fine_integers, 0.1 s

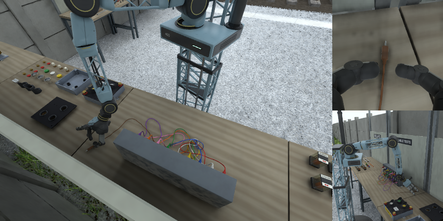R 816 -81 42, 67 -7 -74, 0 -100 9, 23, tips 0 -24 157, 30 122 159, 0 22 160, -30 123 159. Camera 781 546 855, -43 -46 -78, -70 71 -3
81620,-8124,4177,28541,579,10864,2311,0,-2435,15747,3034,12204,15938,0,2205,15984,-3034,12273,15882

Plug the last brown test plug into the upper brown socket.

82057,-7976,3860,28539,578,10869,2281,0,-2426,15752,3034,12538,15624,0,2174,15959,-3034,12513,15714
